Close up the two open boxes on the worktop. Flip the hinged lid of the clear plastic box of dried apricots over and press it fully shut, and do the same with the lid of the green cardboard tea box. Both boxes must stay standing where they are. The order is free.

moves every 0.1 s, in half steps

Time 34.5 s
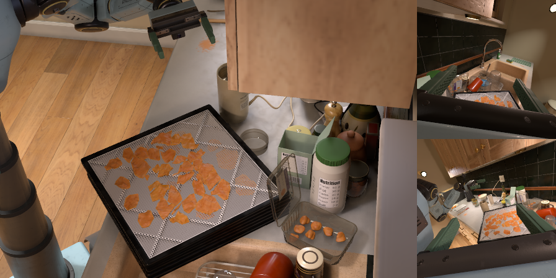C544 R386724480580507560559510420110e284762469 L480729560530507405405508471110e409762648

hold
R500504500 L500504500
R500516500e500516500 L500516500e500516500
R500530500e500532500 L500530500e502532500
R500542500e500542500 L500542500e500542500
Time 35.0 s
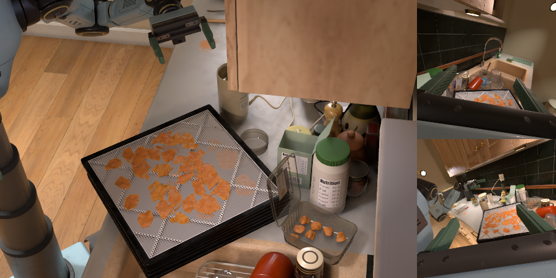C544 R386729480580507560559510420110e284765470 L480734560530507405405508471110e408766647

R500550500e499546504 L500550500e496544499
R500550500e499546504 L500552500e495544497
R500544500e500542500 L500544500e498542498
R500542500e500540500 L500542500e500540500
R500542500e500540500 L500540500e500540500
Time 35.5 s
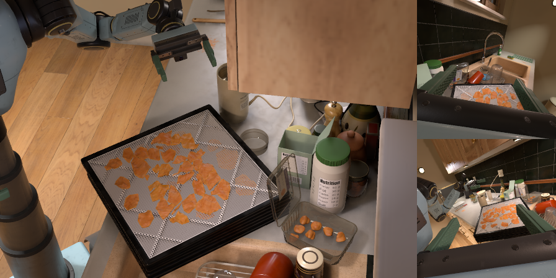C544 R386742480580507560559510420110e284777470 L480747560530507405405508471110e407778647

R500538500e500538498 L500538500e502540500
R500538500e500538498 L500538500e502540502
R500540500e500540500 L500540500e500540502
R500540500e500540500 L500540500e500540500
R500532500e504538497 L500534500e504538501
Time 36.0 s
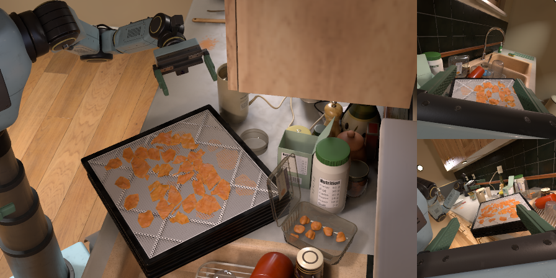C544 R386753480580507560559510420110e284788470 L480758560530507405405508471110e408789647

R500520500e505528493 L500520500e509528504
hold
hold
hold
hold
hold
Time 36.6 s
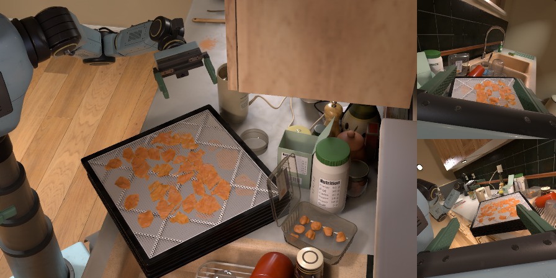C544 R386754480580507560559510420110e285792469 L480759560530507405405508471110e409792648

L523514463508498486500
L547528426515496471500
L555530416518496468500
L550526423521494470476
L544520432525492473500
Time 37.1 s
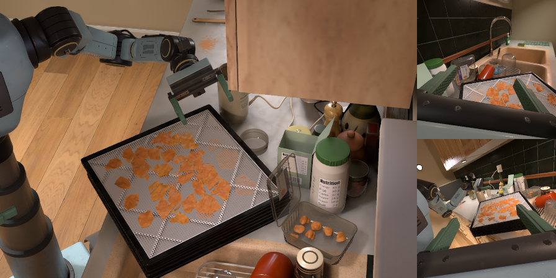C544 R386754480580507560559510420110e284792469 L490765544535512407410532470108e425791644

L541518437528492476460
L540516443529492480469
L539514448529490482460
L536510454532490484473
L533506461534490487464e566480453
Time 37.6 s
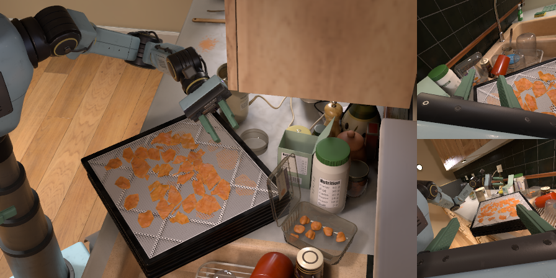C544 R386754480580507560559510420110e284792469 L501769529545529416420555476038e445786635

L530506468535492489500e558488442
L527506470535492493476e553492435
L526504475538494495500e550488431
L522502477538494497500e552470441
L519502482538496499500e556450455
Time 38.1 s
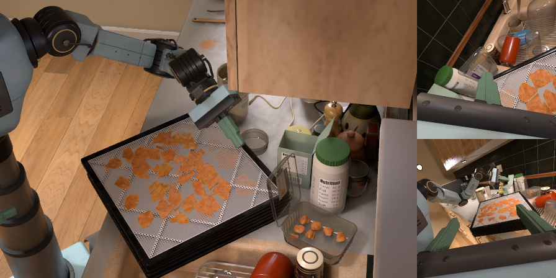C544 R386754480580507560559510420110e284792469 L509770521553552433425566492000e460781618

L518502486537496501500e555440459
L516502489537498503500e547446456
L514500489538500505500
L513500491538502507500
L509502492536504509500
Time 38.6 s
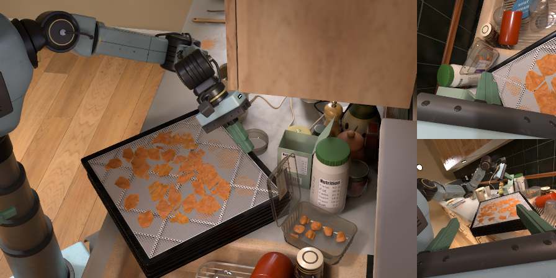C544 R386754480580507560559510420110e285792469 L513771518552574457423562514000e472768605

L509502492536508509500e520468443
L507502493536510509500e518466444
L507504493535510512500
L505506493529510513500
L503502495518508509500
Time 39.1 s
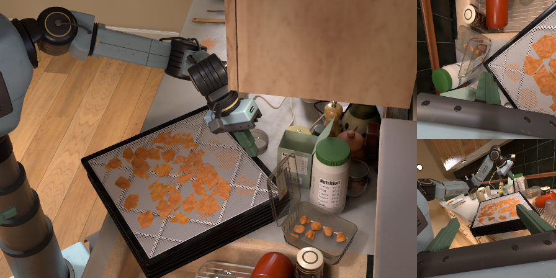C544 R386754480580507560559510420110e284792469 L515772516540589480420545539000e476761589

hold
hold
hold
L513524493500500498500
L524546485
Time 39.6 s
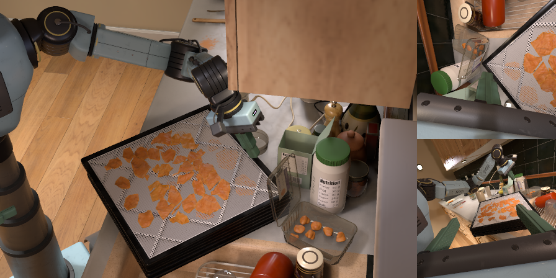C544 R386754480580507560559510420110e284792469 L516773516539590482420543541000e476761588

L525548483
L526532485500500498500
L529514480499502496500
L534498475497502496500
L541490472497502494500
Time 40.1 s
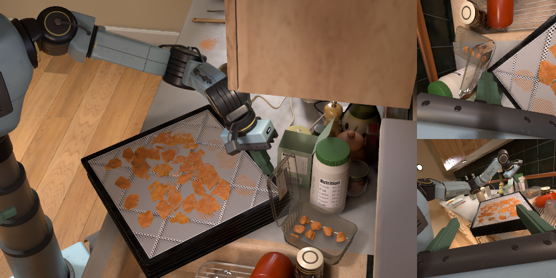C544 R386754480580507560559510420110e284792469 L524781510541589481421545542000e475762583

L545488469495502493500
L552492464494502489500
L560498460491504487500
L561506458491504487500
L562514460491504485500
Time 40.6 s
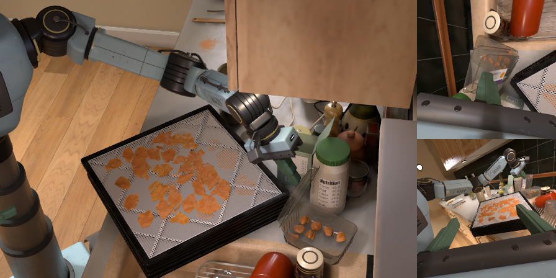C544 R386754480580507560559510420110e284792469 L537779502547585476426553541000e475759573

L558526460491504485500
L556534463491504487500
L550540466491504485500
L545548469489504486500
L540556474489504486500
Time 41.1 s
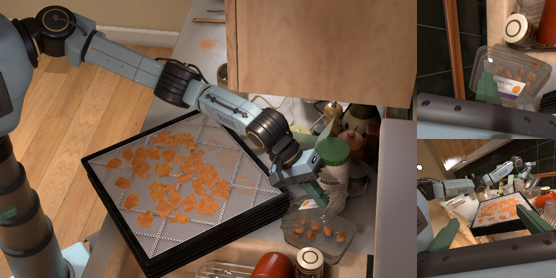C544 R386754480580507560559510420110e284792469 L553789491557575467436566539000e472759563

L534558477491504485500
L525556483494504489500
L518548488495502493500
L511538494495500495500
L505532495
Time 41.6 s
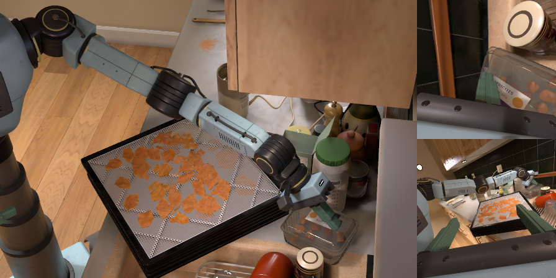C544 R386754480580507560559510420110e284792469 L560802487562568461443573536000e468759555

L502526500
L498524500
L498524500
L498522500503500504500
hold
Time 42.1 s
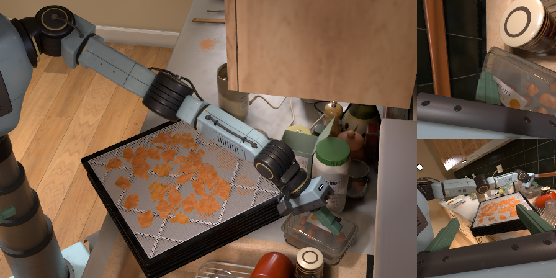C544 R385754480580507560559510420110e284792469 L560805486563567460444574536000e467758553

hold
L498496502
L496476501502500502522
L482464501
L462464503e518530560
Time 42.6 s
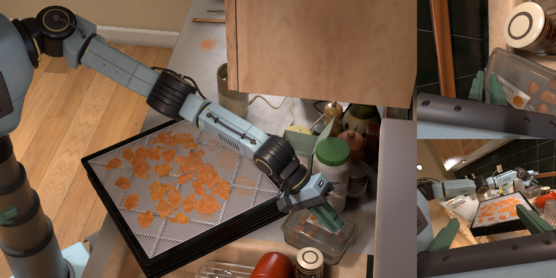C544 R386754480580507560559510420110e285792469 L559801486562568461443574537020e469761558

L454468507
L447468508498500502522
L430460516
L425450533500500500531
L439442552
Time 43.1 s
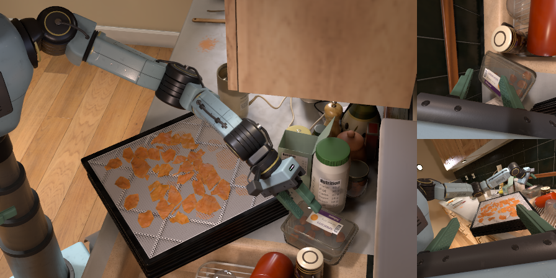C544 R386754480580507560559510420110e284792469 L542790491562568461443574536058e472768576

L464440566500500500531
L489442580
L508450584499500504529e517468576
L519460580498500513500e513464567
L524470571496498521500
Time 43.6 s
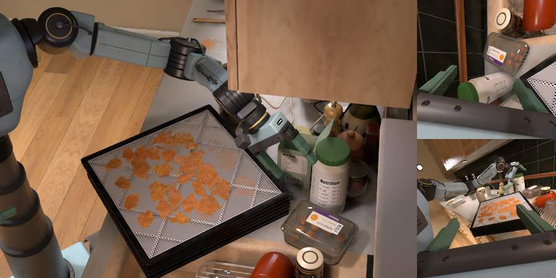C544 R386754480580507560559510420110e284792469 L539776511560569460440572536110e475763596

L524480561493498528500
L521486555490498532500
L520488553490498534500
L516490542493498528500
L508496521
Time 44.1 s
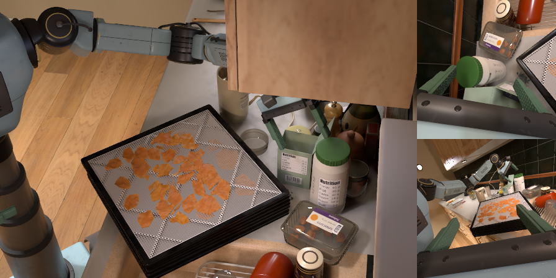C544 R386754480580507560559510420110e284792469 L544772526540580455422555529110e476757601

hold
L500500500
hold
L506500509497498507500
L519498527494494520500
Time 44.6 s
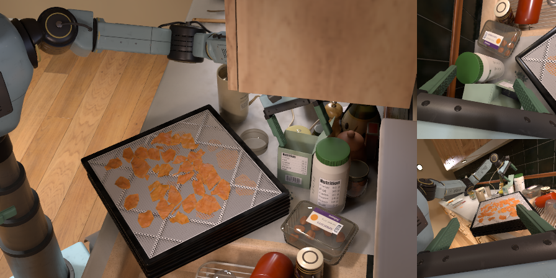C544 R386754480580507560559510420110e284792469 L545772528536581455419552528110e477757602

L530498541493490530500
L531504547492490534500
L527506548490492534500
L522508549490492532500
L517514544492490530500
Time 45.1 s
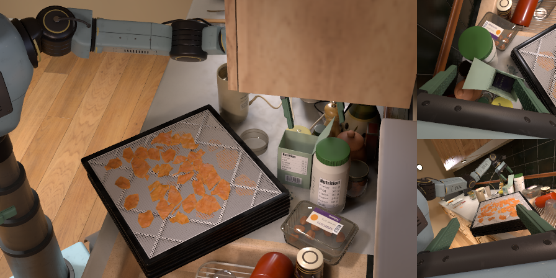C544 R386754480580507560559510420110e284792469 L553773541514585449405526516110e479750595

L510528529493492528500
L504540509496494519500
L502544489500496508500
L497536484
L482516491
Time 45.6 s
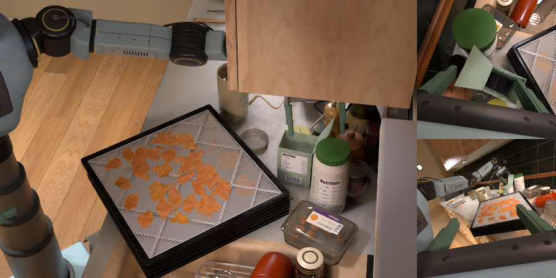C544 R386754480580507560559510420110e284792469 L553782541506585447402515512110e479749590

L468496504502500500500
L461484511502500500500
L458480512506498499500
L454482513510498498500e492508556
L449488512514498497500e492500554
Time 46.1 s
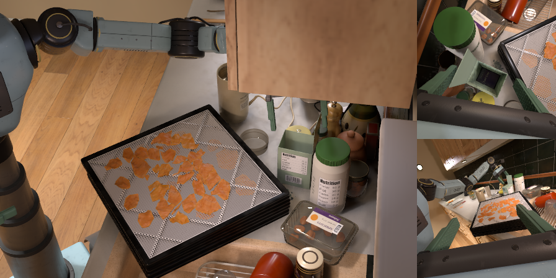C544 R386754480580507560559510420110e284792469 L541779543508588453402516512110e477755604

L447496512516496499500
L447506512518494499500
L449516512518494497500
L451524509518496497500
L457534508518496499500
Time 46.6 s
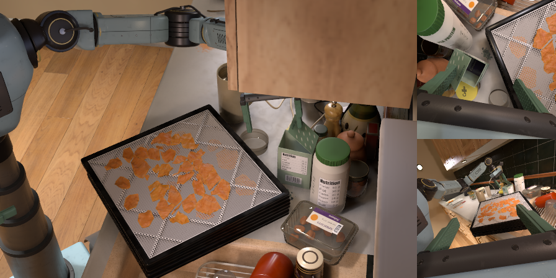C544 R386754480580507560559510420110e284792469 L527783546513594469402516510110e474755616

L467542506516496499500
L476546505514498497500
L486542503510498498500
L494534501
L498522500
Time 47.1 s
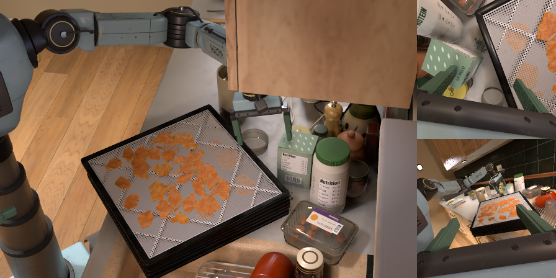C544 R386754480580507560559510420110e284792469 L523793547515596478402517509110e472756619

L500510500
hold
hold
L500490500
L496472499500502502500
L479448488499514496500
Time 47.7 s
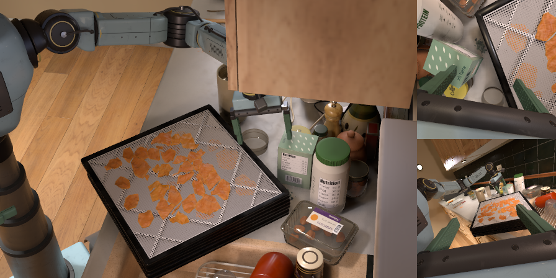C544 R386754480580507560559510420110e284792469 L523791547515596478402517509110e472756619

L459436475497526493500
L443442468496530489500
L432458462496530489500
L425470457496530489500
L429478459496528491500
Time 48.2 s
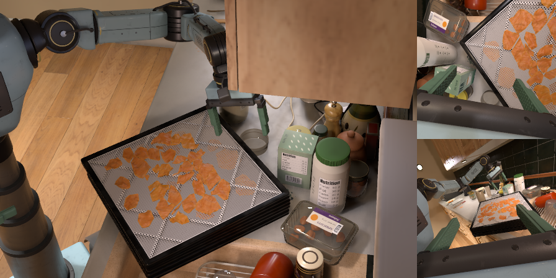C544 R386754480580507560559510420110e284792469 L509778539517594471409526531110e473753620

L454488474499518494500
hold
L500500500
hold
hold
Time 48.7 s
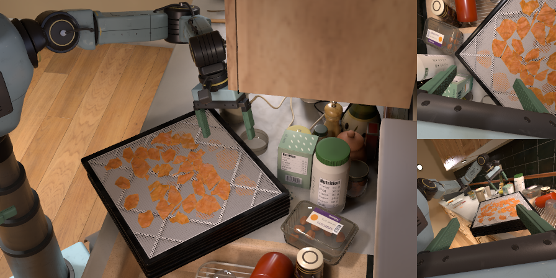C544 R386754480580507560559510420110e284792469 L501776535518593469414530541110e473753619

hold
L500500500
hold
hold
hold
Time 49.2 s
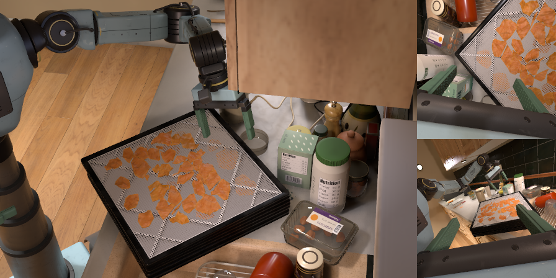C544 R386754480580507560559510420110e284792469 L501776535518593469414530541110e473753619

hold
hold
hold
hold
hold
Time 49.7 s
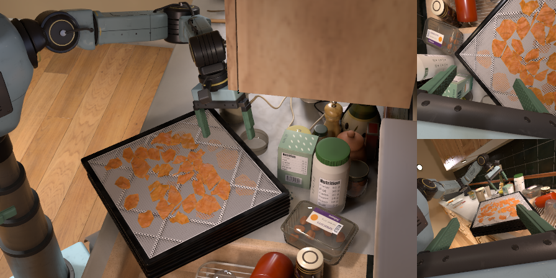C544 R386754480580507560559510420110e284792469 L501776535518593469414530541110e473753619

done
